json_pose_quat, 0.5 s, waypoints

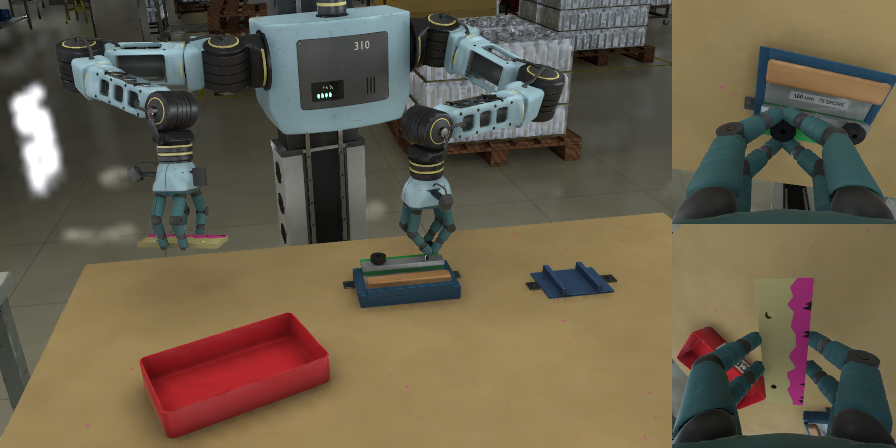R 333 -390 910, 23 -9 -97, -81 53 -24, 43, tips 18 -30 131, 19 30 131, -19 30 131, -19 -30 131. L 429 36 856, 0 1 -100, -4 -100 -1, 0, tips 19 5 131, 19 -8 131, -19 -8 131, -19 5 131. Base. Camera 1438 -458 1412, -87 28 -42, 32 94 -5
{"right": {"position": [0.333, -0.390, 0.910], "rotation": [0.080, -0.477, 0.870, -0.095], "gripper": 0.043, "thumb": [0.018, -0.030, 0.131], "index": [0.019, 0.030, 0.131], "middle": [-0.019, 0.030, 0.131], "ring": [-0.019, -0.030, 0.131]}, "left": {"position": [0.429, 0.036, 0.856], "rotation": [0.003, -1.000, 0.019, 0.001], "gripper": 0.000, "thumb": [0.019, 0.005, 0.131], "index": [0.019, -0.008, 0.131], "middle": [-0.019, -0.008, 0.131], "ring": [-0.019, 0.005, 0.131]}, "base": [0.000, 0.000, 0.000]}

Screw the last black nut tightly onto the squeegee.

{"right": {"position": [0.333, -0.390, 0.911], "gripper": 0.029, "thumb": [0.018, -0.016, 0.128], "index": [0.019, 0.006, 0.124], "middle": [-0.019, 0.006, 0.124], "ring": [-0.019, -0.007, 0.124]}, "left": {"position": [0.430, 0.035, 0.851], "rotation": [0.000, -1.000, -0.007, -0.001], "thumb": [0.019, -0.001, 0.128], "index": [0.019, 0.005, 0.125], "middle": [-0.019, 0.004, 0.125], "ring": [-0.019, -0.008, 0.125]}}
